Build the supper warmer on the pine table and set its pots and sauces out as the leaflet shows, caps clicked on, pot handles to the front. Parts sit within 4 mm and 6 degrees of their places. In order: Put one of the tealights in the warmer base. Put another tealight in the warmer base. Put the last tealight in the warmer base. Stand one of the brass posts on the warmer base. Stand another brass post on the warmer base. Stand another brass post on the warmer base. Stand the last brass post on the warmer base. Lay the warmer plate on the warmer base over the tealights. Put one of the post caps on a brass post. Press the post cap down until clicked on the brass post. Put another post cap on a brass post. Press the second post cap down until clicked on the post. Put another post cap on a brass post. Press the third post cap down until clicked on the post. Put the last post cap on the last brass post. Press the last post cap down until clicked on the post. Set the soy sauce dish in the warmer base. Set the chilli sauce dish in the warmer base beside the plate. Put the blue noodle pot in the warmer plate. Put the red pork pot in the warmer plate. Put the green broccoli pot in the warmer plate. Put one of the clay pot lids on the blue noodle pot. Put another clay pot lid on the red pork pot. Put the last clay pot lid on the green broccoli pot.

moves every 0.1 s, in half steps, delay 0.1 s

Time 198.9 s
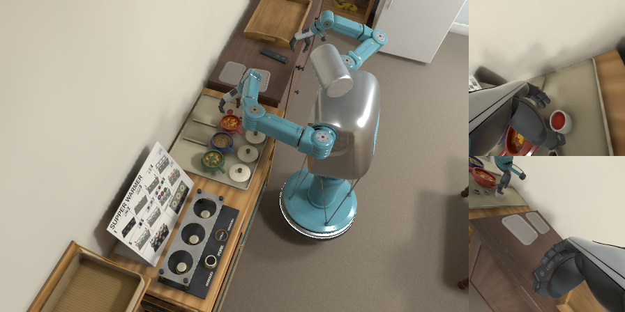C557 R593855654500600500402500517037t515521624i524573625m507573625e685830643 L502884573500600500594500535065t515494625i524414626m507414625e526827509

L500534500t500496500i500505500m500505500
L499524502t500496500i500505500m500505500
L500516500t500496500i500505500m500505500
Lt500496500i500505500m500505500
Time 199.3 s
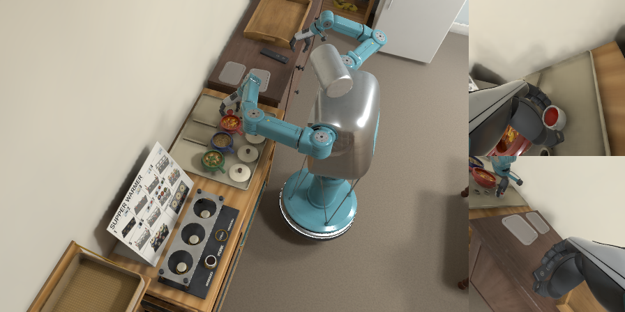C557 R593855654500600500402500517037t515521624i524573625m507573625e685830643 L502891573500600500594500535054t515489625i524419626m507421626e527833509

Lt500496500i500505500m500505500
Lt500496500i500505500m500505500
Lt500496500i500506500m500505500
Lt500496500i500506500m500506500
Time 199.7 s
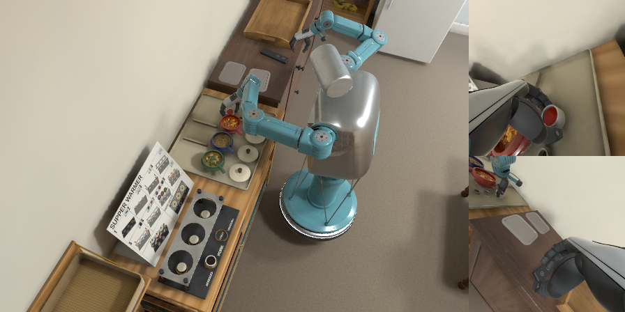C557 R593855654500600500402500517037t515521624i524573625m507573625e685830643 L502892573500600500594500535044t515485625i524426626m507427626e527833509

Lt500500499i500506500m500506500
Lt500496499i500501499m500501499
Lt501490499i499502499m500502499
Lt501483498i499503499m499503498
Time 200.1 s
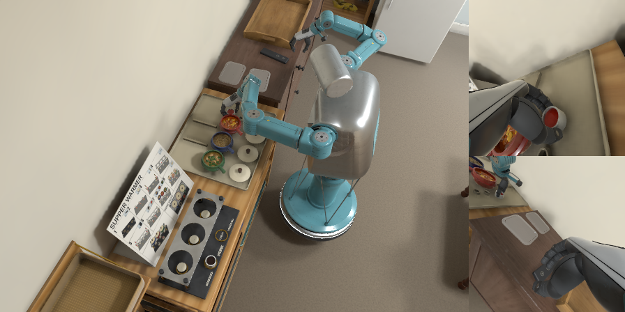C557 R593855654500600500402500517037t515521624i524573625m507573625e685830643 L502892573500600500594500535040t515485624i524430626m507431626e527833509

Lt501485498i499505499m499505498
Lt501486498i499508499m500508498
hold
Lm500508498
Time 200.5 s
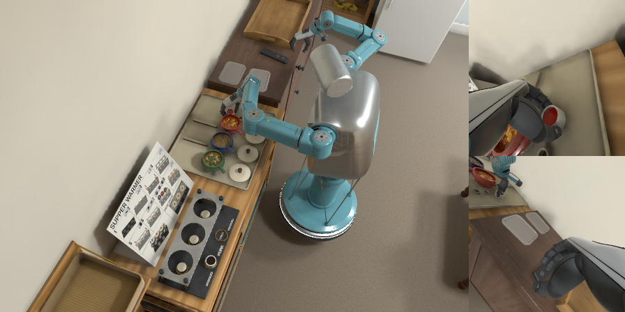C557 R593855654500600500402500517037t515521624i524573625m507573625e685830643 L502892573500600500594500535038t515481624i524428625m506429625e527833509

hold
hold
L500488500
L500472500
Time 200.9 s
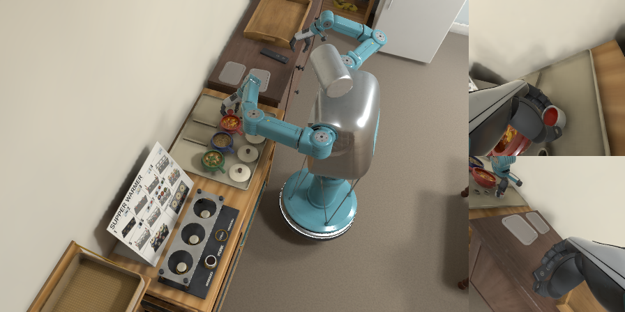C557 R593855654500600500402500517037t515521624i524573625m507573625e685830643 L502892573500600500594500535038t515482624i523429626m506430626e527833509

L500450500
L500430500
L500412496e495450496
L499404484500498500500e493432486
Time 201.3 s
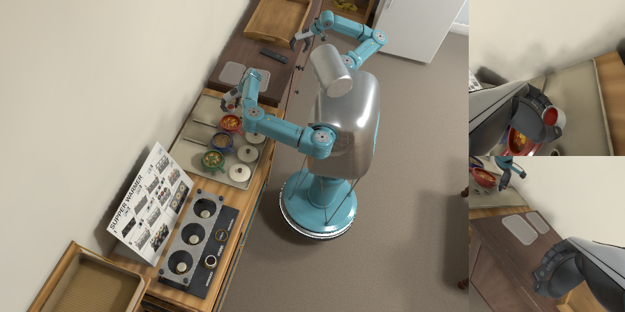C557 R593855654500600500402500517037t515521624i524573625m507573625e685830643 L502880573500600500594500535038t515482624i523429626m506430626e526829509

L497426450500494500500e483424455
L495456412500490500500e476424423
L492480388500488500500e476436405
L493490382498488499500e483446404
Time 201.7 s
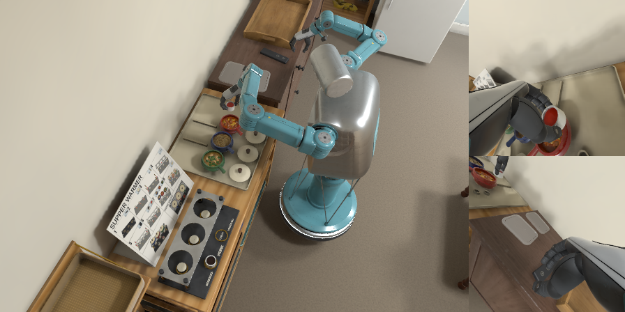C557 R593855654500600500402500517037t515521624i524573625m507573625e685830643 L501867560499600501592500539038t515482624i523429626m506430626e523814500

L493496382499488497500e491450401
L493496382499486497500e498456400
L494496380499486497500e501474397
L495496383498488499500e505488399
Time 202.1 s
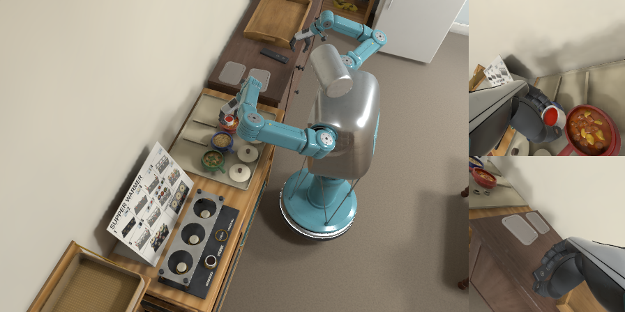C557 R593855654500600500402500517037t515521624i524573625m507573625e685830643 L500865536500600501588500548038t515482624i523429626m506430626e521803479

L495496383498488499500e509500394
L493496382498488499500e517502391
L492494384498486499500e525504395
L494494385498486499500e531510395
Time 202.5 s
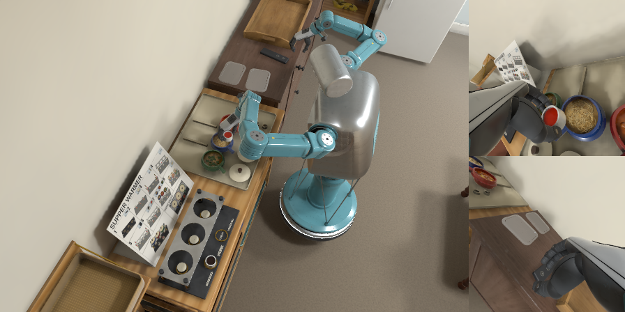C557 R593855654500600500402500517037t515521624i524573625m507573625e685830643 L499865515500600500584500554038t515482624i523429626m506430626e523802457

L494494385498488499500t500486498m500507498e541514398
L494496385500488500500e549518399
L494494385500488500500e555524404
L494494385498488499500e561532407
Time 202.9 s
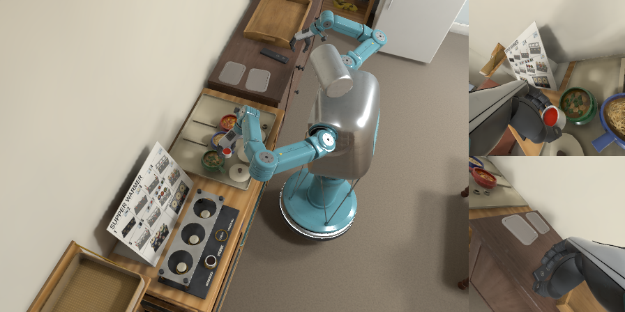C557 R593855654500600500402500517037t515521624i524573625m507573625e685830643 L498864487500600501578499562038t515482624i523429626m506430626e532805435

L493494382498488499500e568534415
L492496384498488499500
L494496385500488500500
L494494385499488502500
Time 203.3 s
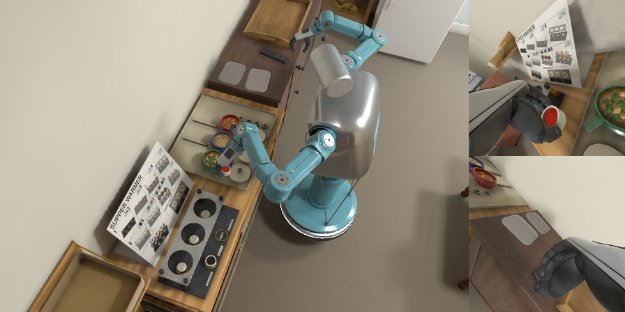C557 R593855654500600500402500517037t515521624i524573625m507573625e685830643 L497862463501600501573499569038t514482625i523429626m506430626e546812416

L494494385497488501500
L494494385498486499500
L494494385500486500500
L494494385500488500500
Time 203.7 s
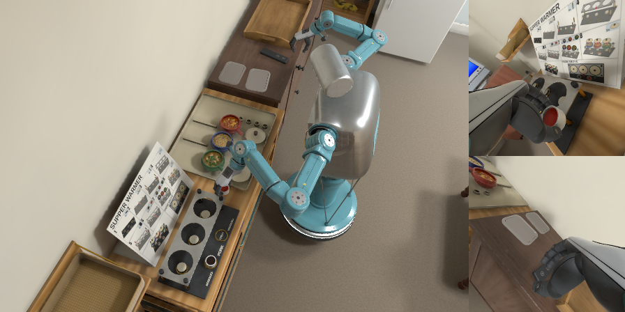C557 R593855654500600500402500517037t515521624i524573625m507573625e685830643 L496861439501600501566499575038t514482625i523429626m506430626e561823406

L494496385497488501500
L494498385497488501500
L492508388499488502500e537528491
L494524398500490500500e532524493
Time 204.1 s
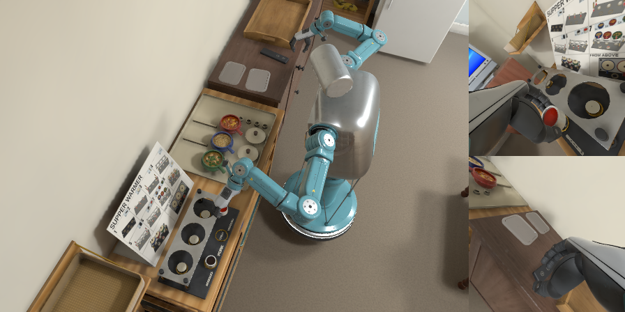C557 R593855654500600500402500517037t515521624i524573625m507573625e685830643 L495861415500600500559499580038t514482625i523429626m506430626e572830402

L496560437e526524497
L498590475
L501594498
L501582503
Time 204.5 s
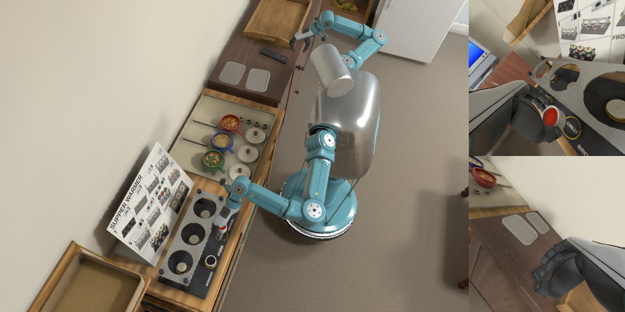C557 R593855654500600500402500517037t515521624i524573625m507573625e685829643 L494874403501600500557499582038t514482625i523429626m506430626e577834401

L499558502
L499540502
L500520500
hold
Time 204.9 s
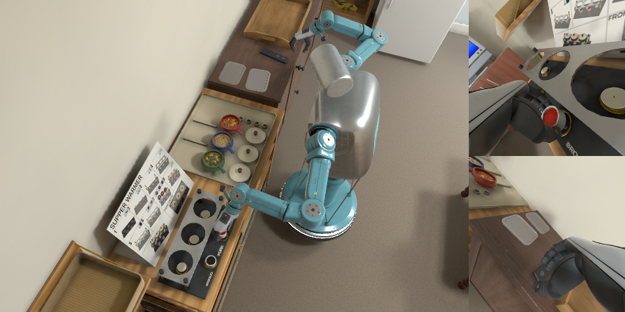C557 R593855654500600500402500517037t515521624i524573625m507573625e685829643 L494886404501600500557499582038t514482625i523429626m506430626e578834401

hold
hold
L499502502
L500506500
L501510498
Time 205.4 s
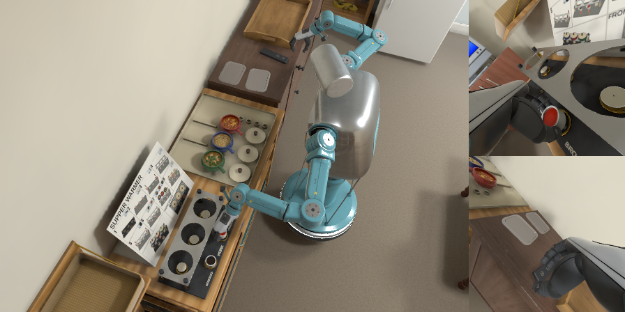C557 R593855654500600500402500517037t515521624i524573625m507573625e685829643 L494886404500600500557500582038t514482625i523429626m506430626e578834401

L501512498
L500512500
L500512500
L500510500
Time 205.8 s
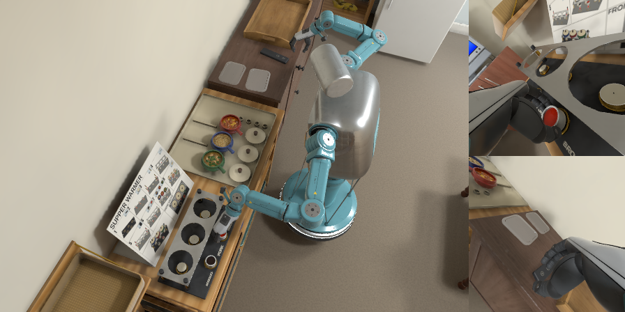C557 R593855654500600500402500517037t515521624i524573625m507573625e685829643 L494889403500600500557500582038t514482625i523429626m506430626e578834401

L500510500
L499510502
Lt502485497
L500500500
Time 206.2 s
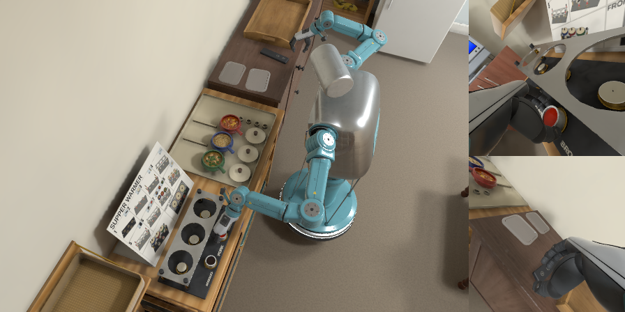C557 R593855654500600500402500517037t515521624i524573625m507573625e685829643 L494890403500600500557500582038t514482624i523430626m506430626e578834401

L500500500500500500500
hold
hold
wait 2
L500498500t501487498m500506498
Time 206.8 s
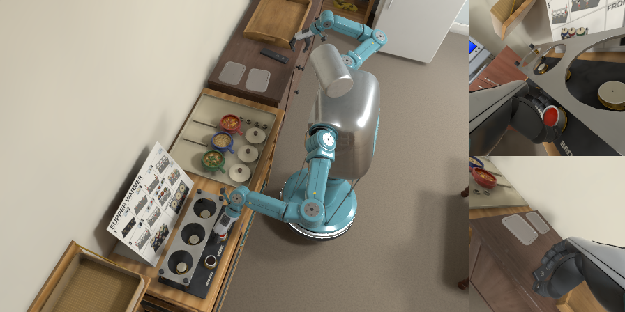C557 R593855654500600500402500517037t515521624i524573625m507573625e685829643 L494890403500600500557500582037t515482624i523429626m506430626e578834401

Lt500494499i500503499m500503499
L500496500t500501500i500499500m500499500
Lt500501500
L500494500t500501500i500498500m500498500
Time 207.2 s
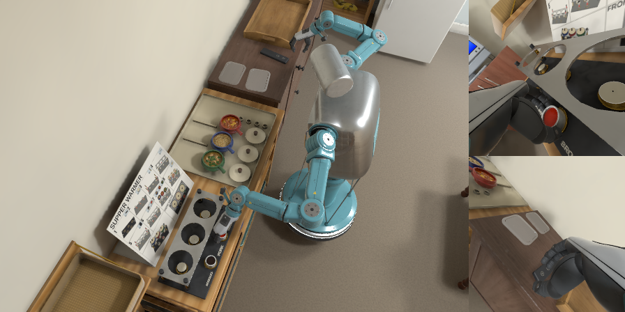C557 R593855654500600500402500517037t515521624i524573625m507573625e685829643 L494890403500600500557500582040t515484624i524428626m507429626e578834401

L500492500t500502500i500498500m500498500
L500486500t500504500i500496500m500496500
L500482500t500509500i500489500m500489500
L500476500t500506500
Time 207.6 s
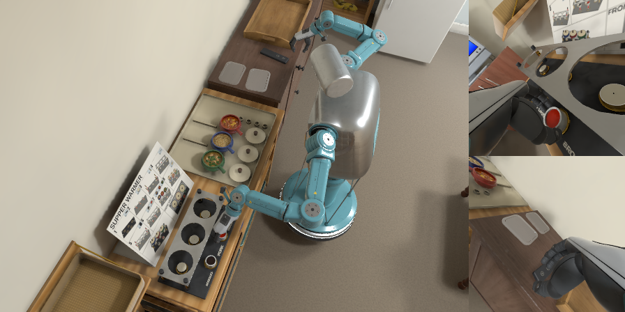C557 R593855654500600500402500517037t515521624i524573625m507573625e685829643 L494888403500600500557500582046t515486624i524425626m507426626e578834401

L500468500t500502500i500493500
L500452500
L499434502
L499410511500504500500
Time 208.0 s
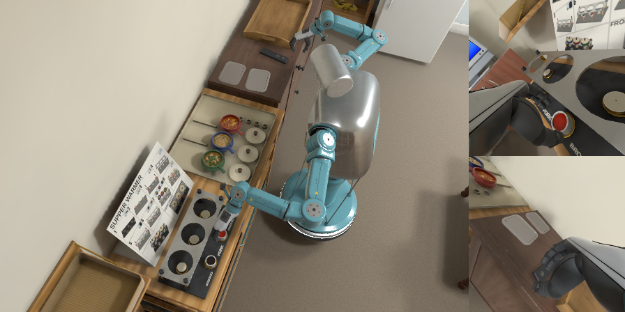C557 R593855654500600500402500517037t515521624i524573625m507573625e685829643 L494881403500600500557500582059t515490624i524417626m507417626e578834400

L500398529500510500500
L500420572500524500500e478492505
L499456612498538499500e473490505
L500486634498546499500i500501500e471484506
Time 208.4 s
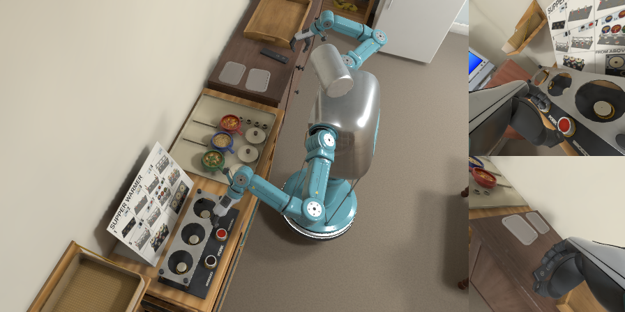C557 R593855654500600500402500517037t515521624i524573625m507573625e685829643 L494862414499600500566500575058t515490624i524416626m507417626e576832401

L501502641501548498500e465480510
L500510643503548499500
L498510642503548499500
L501510641501548498500
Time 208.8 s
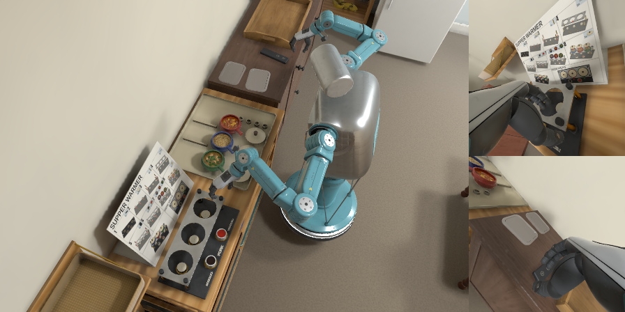C557 R593855654500600500402500517037t515521624i524573625m507573625e685829643 L494862439500600499585501552058t515490624i524417626m507417626e568828403

L501510641501548498500
L500510643503548499500
L500510643503548499500e424456551
L500508643502548501500e426456560
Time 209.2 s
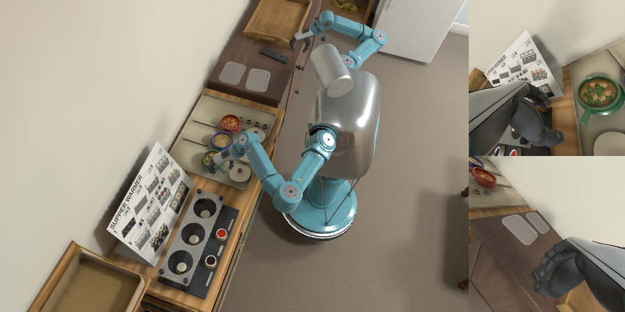C557 R593855654500600500402500517037t515521624i524573625m507573625e685829643 L494864472500600499599500516058t515490624i524417626m507417626e554819409

L499508641502548501500e428458570
L499510641503548499500e429464577
L498508638503546499500e437470583
L499508625503542499500
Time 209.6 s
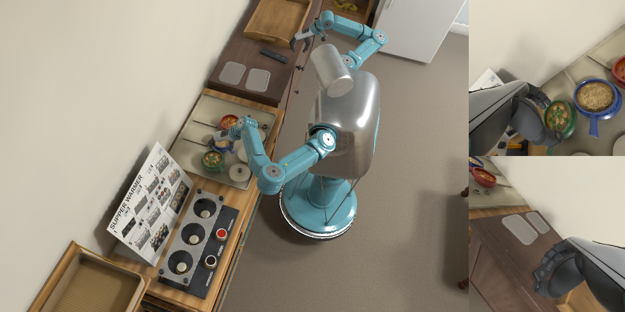C557 R593855654500600500402500517037t515521624i524573625m507573625e685829643 L493865501500600499598500482058t515490624i524417626m507417626e539810424

L500506606503536499500
L499506579502526501500
L498504552502516501500
L499502526502508501500
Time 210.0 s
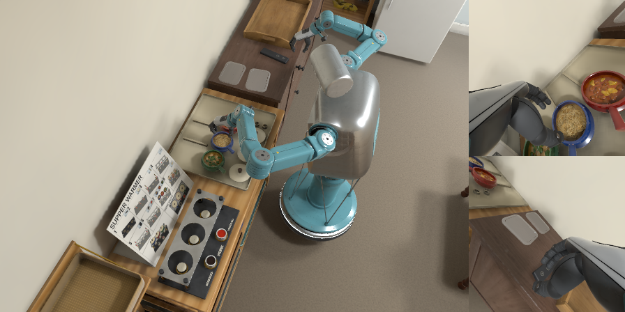C557 R593855654500600500402500517037t515521624i524573625m507573625e685829643 L493866521500600499592499460058t515490624i524417626m507417626e529807438

L500500509
hold
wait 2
Lt500501500i500497499
Lt500512500i500485497m500492499
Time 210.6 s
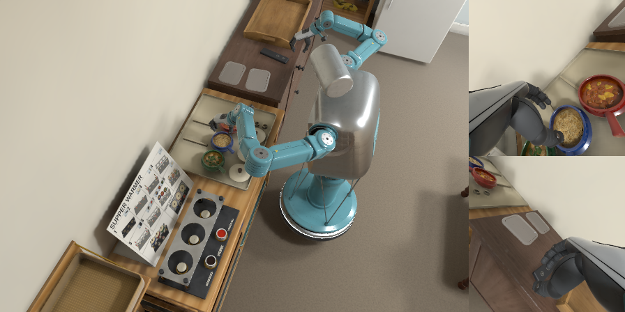C557 R593855654500600500402500517037t515521624i524573625m507573625e685829643 L493866523500600500591500459058t515490624i524417626m507417626e528807441

Lt501529495i499472493m499479496
Lt501540486i498464487m498461487
Lt499532486i497467485m498463485
Lt499521485i498479487m498476488
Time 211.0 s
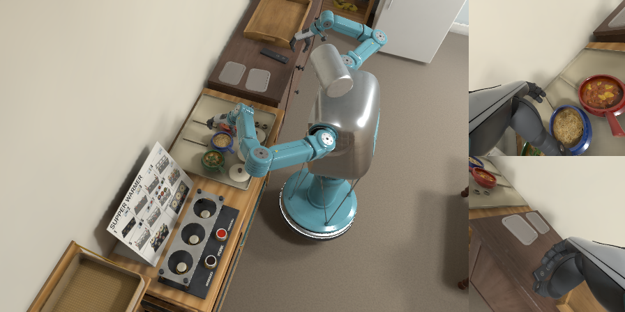C557 R593855654500600500402500517037t515521624i524573625m507573625e685829643 L493866523500600500591500459096t516522618i522386617m505389619e528807440

Lt500508492m499488492
Lt501504495
Lm500497498
L500504500t500496504i500504504m500504504
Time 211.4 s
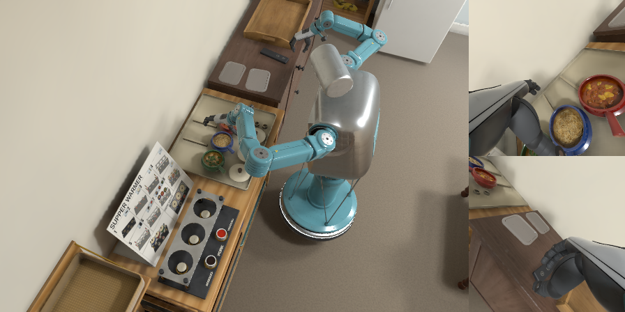C557 R593855654500600500402500517037t515521624i524573625m507573625e685829643 L493866523500600500591500459096t515536607i521371607m504371608e528807440

L500510500
L498522499i500504504m500505504
L498534499i501500500m500501500
L500536500t500498501i500502501m500501500e497508503
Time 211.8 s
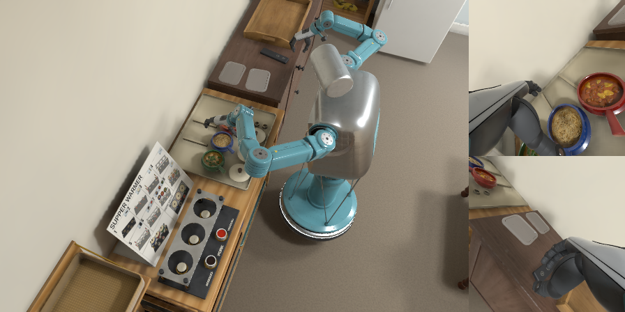C557 R593855654500600500402500517037t515521624i524573625m507573625e685829643 L493869523500600500591500459096t515532610i521374611m504375612e527809441

L500528500t500501500i500502502m500501501e497506501
L500516500t500500499i500501501m500500501
Lt500496502i500503502m500501501
Lt500499500i500501500m500499500
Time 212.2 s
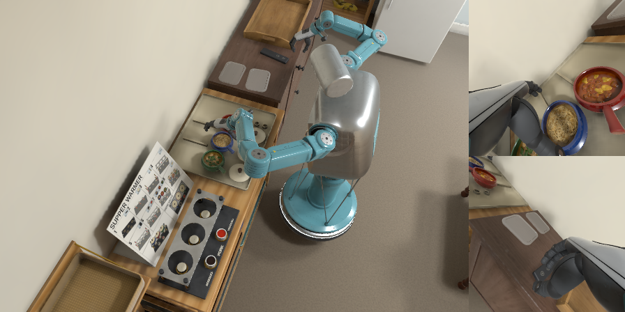C557 R593855654500600500402500517037t515521624i524573625m507573625e685830643 L493875523500600500591500459096t515532611i521376612m504375613e527811441

Lt500497503i500503502m500501501
Lt500495504i500505503m500503501
L500502500t500502500i500500501m500502502
L500504500t500499501i500503503m500505504
L500510500t500499501i500502503
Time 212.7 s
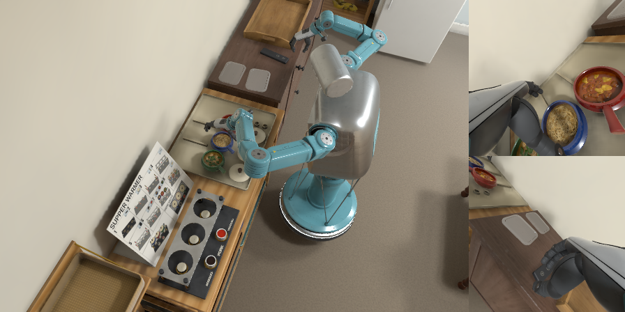C557 R593855654500600500402500517037t515521624i524573625m507573625e685830643 L493875523500600500591500459096t515527615i521380615m504377614e527811441

L500520500i500505504m500505504
L500528500t500497502i500506504m500505504
L501534498t500497501i500508504m500505503
L500532500t500497502i500507504m500506504
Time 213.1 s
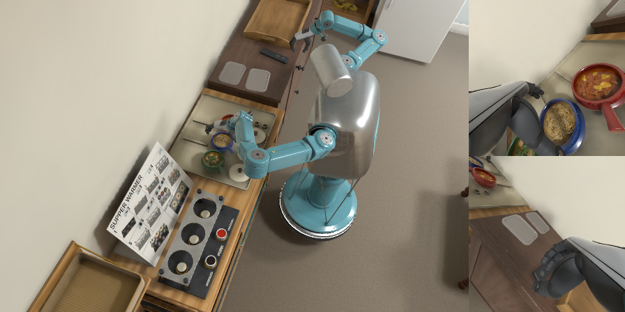C557 R593855654500600500402500517037t515521624i524573625m507573625e685830643 L493878523500600500591500459096t515526616i521383618m504382618e526813442

L500524500t500496501i500506503m500506503
L500514500t500496502i500504503m500505503
L500508500t500496502i500505503m500506503
Lt500497502i500505502m500505502
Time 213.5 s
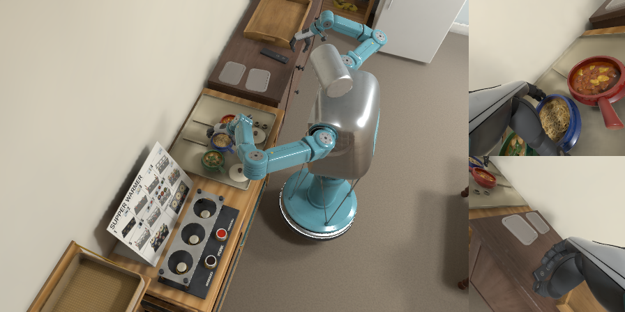C557 R593855654500600500402500517037t515521624i524573625m507573625e685830643 L493884522500600500591500459096t515521618i521391623m504389623e526815442

Lt500497502i500506502m500505501
Lt500496502i500501500m500505500
Lt500496502m500505500
Lt500496503m500506501
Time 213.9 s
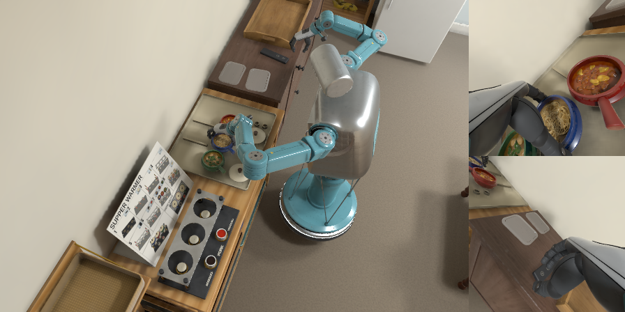C557 R593855654500600500402500517037t515521624i524573625m507573625e685830643 L493884523500600500591500459096t515517620i521398625m504396625e525816442

Lt500496502i500497499m500506500
Lt500496502m500505500
Lt500496502m499500500
Lt500487504i500511502m500507500
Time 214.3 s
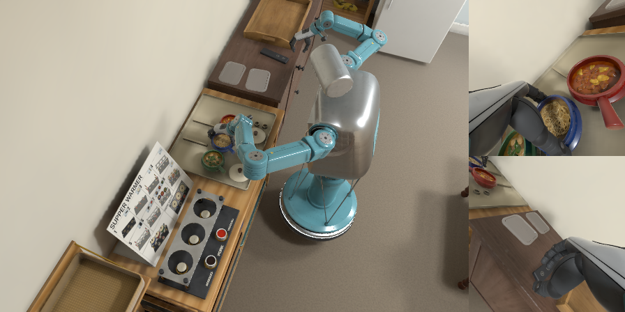C557 R593855654500600500402500517037t515521624i524573625m507573625e685830643 L493884523500600500591500459096t515513623i521396625m504401625e525816442

Lt500476505i500518503m500512500
Lt501466505i499524503m500516500
Li499521502m500513500
Lt501464505i499519502
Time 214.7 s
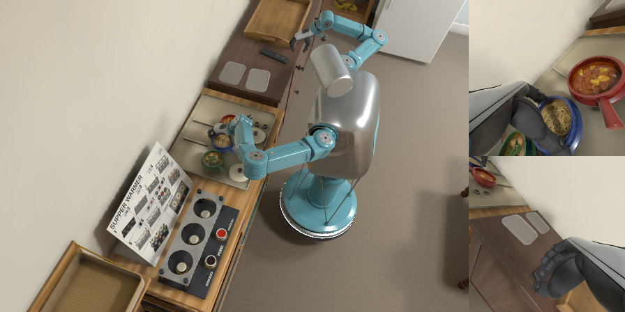C557 R593855654500600500402500517037t515521624i524573625m507573625e685830643 L493884523500600500591500459096t515513623i521401626m504404625e525815442

Lt501465505i499518501
hold
hold
L500490500
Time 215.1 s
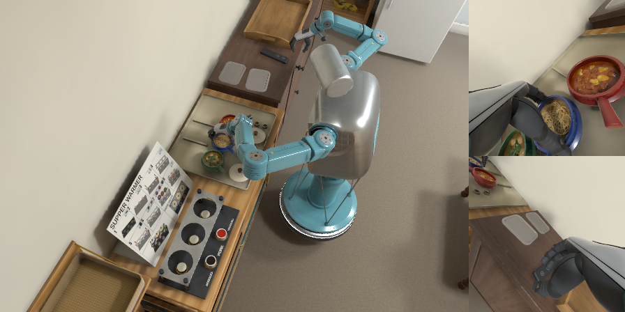C557 R593855654500600500402500517037t515521624i524573625m507573625e685830643 L493884522500600500591499459094t515512623i521403626m504403625e525815442

L498474499
L498450499e509472491
L500432496502500501500t499467504m501514499e513464486
L494414480502498501500e521466474
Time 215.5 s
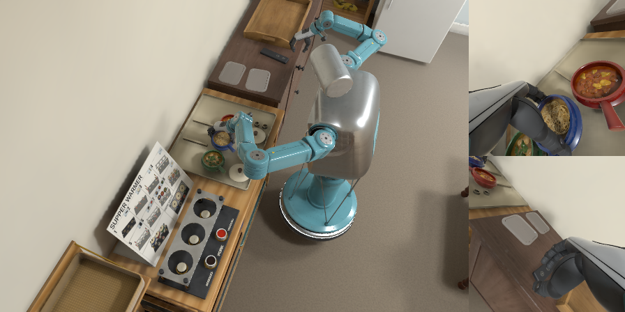C557 R593855654500600500402500517037t515521624i524573625m507573625e685830643 L493877522500600500591500459094t516511624i521402626m504403625e526813441

L489410457500492500500e528468462
L482420430500488500500e539478445
Re500502500 L478438408500486500500e546494433
L475458396500484500500e550512430
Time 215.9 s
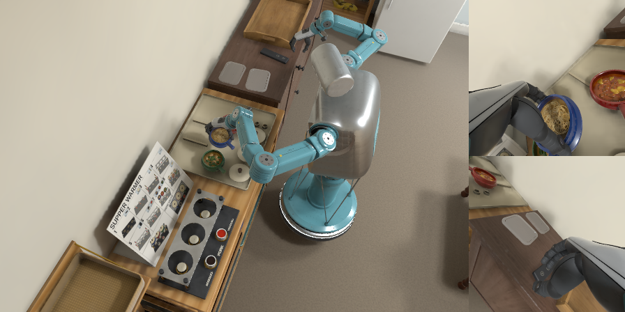C557 R593855654500600500402500517037t515521624i524573625m507573625e685829643 L490861511500600500593500464094t516511624i521402626m504403625e532807433

L473474393498484499500e550520435
L473480391498484499500e553522438
L474484389500484500500t498468504
L474488389500484500500
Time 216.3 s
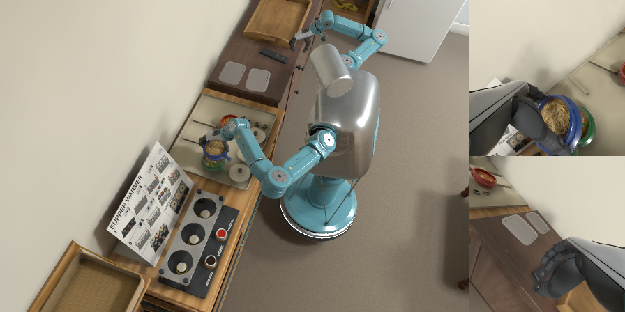C557 R593855654500600500402500517037t515521624i524573625m507573625e685830643 L485855489500600500597500475094t515511624i521402626m504403625e543810420

L472488388500484500500
L472488388498484499500
L472488388498484499500
L472488388497484501500
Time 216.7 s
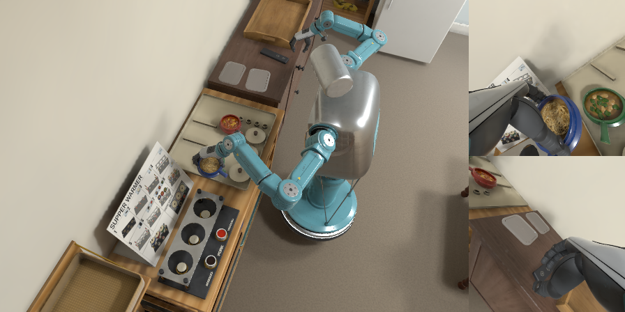C557 R593855654500600500402500517037t515521624i524573625m507573625e685830643 L479853465501600501599499486094t514511623i521402626m504402625e553817411

L472488388499484502500
L474488389500484500500
L474488389500484500500
L472488388497484501500
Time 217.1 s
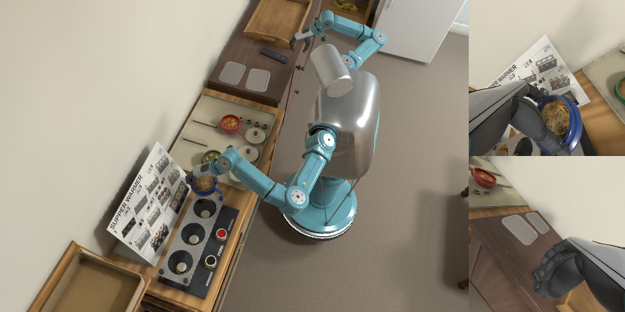C557 R593855654500600500402500517037t515521624i524573625m507573625e685830643 L474851442501600501600500498094t514511623i521402626m504402625e559821407

L472488390497484501500
L473486393500484500500
L475488396500486500500
L479494411497488501500
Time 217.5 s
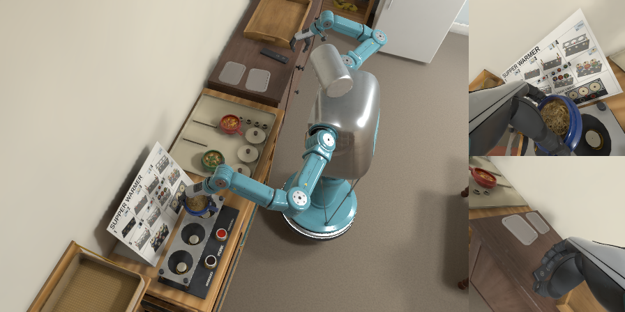C557 R593855654500600500402500517037t515521624i524573625m507573625e685830643 L469849419501600501600499509094t514511623i521402626m504402625e561822406

L483502428497490501500
L488508455t501469504m501515500
L494514475499496502500
L498510490
